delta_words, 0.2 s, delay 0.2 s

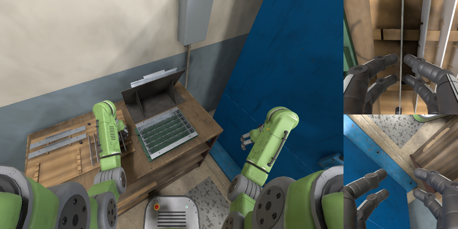R 419 661 287, 0 100 0, -97 0 22, 40, tips 18 -28 146, 18 28 147, -18 28 147, -18 -28 147. L -304 728 379, 0 100 0, -90 0 -44, 7, tips 19 12 146, 18 -12 147, -18 -12 146, -18 12 147. Base. Head 0 53. Camera 768, 0 80 60, 100 -1 0

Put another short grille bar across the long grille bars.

R right 0 open 1t500500500i500500500m500500500r500500500 L right 0 close 7t500495500i500505500m500504500r500494500 B500500500
